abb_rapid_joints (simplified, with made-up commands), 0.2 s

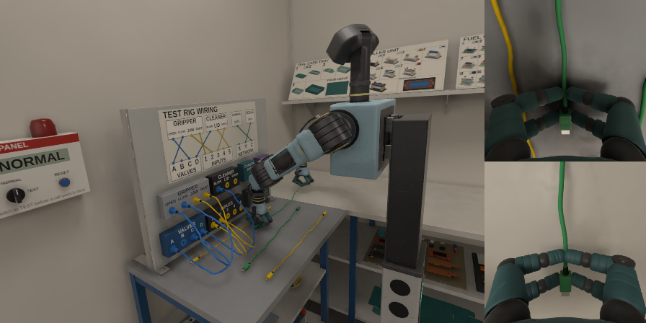R joints 49 54 -66 51 78 -68 -4, 494 -494 38, 0 0 -100, 100 -1 0, 0, tips 19 -6 107, 19 6 106, -19 13 108, -19 -12 107. L joints 57 1 -91 48 65 -67 53, 490 4 -8, 1 0 -100, -100 0 -1, 1, tips 19 8 109, 19 -10 109, -19 -14 108, -19 15 108. Torso joints 861. Base. Camera -185 959 602, 60 -76 -23, -79 -60 -8
T_ROB_R: MoveAbsJ [49.2,53.6,-65.6,51.4,77.6,-68.0,-4.2], v10, fine, tool0;
T_ROB_R: g_MoveTo 0.0;
T_ROB_R: Set_thumb [18.6,-5.6,107.0];
T_ROB_R: Set_index [18.6,5.7,106.4];
T_ROB_R: Set_middle [-18.6,12.8,107.5];
T_ROB_R: Set_ring [-18.6,-12.3,107.4];
T_ROB_L: MoveAbsJ [57.2,0.5,-91.5,48.0,65.1,-67.1,52.8], v10, fine, tool0;
T_ROB_L: g_MoveTo 1.2;
T_ROB_L: Set_thumb [18.5,7.8,108.7];
T_ROB_L: Set_index [18.6,-9.7,108.6];
T_ROB_L: Set_middle [-18.6,-14.4,108.4];
T_ROB_L: Set_ring [-18.6,14.9,108.2];
Set_torso [860.6];
Set_base [0.0,0.0,0.0];

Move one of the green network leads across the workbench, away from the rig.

T_ROB_R: MoveAbsJ [49.3,53.5,-65.6,51.3,77.6,-68.1,-4.3], v10, fine, tool0;
T_ROB_R: Set_thumb [18.7,5.4,97.0];
T_ROB_R: Set_index [18.6,-10.6,90.6];
T_ROB_R: Set_middle [-18.6,-7.0,90.3];
T_ROB_R: Set_ring [-18.6,6.7,91.0];
T_ROB_L: MoveAbsJ [57.0,0.3,-91.6,47.4,65.1,-67.1,52.6], v20, fine, tool0;
T_ROB_L: g_MoveTo 0.0;
T_ROB_L: Set_thumb [18.5,-5.2,95.7];
T_ROB_L: Set_index [18.6,11.3,88.6];
T_ROB_L: Set_middle [-18.6,6.6,89.4];
T_ROB_L: Set_ring [-18.6,-6.1,89.2];
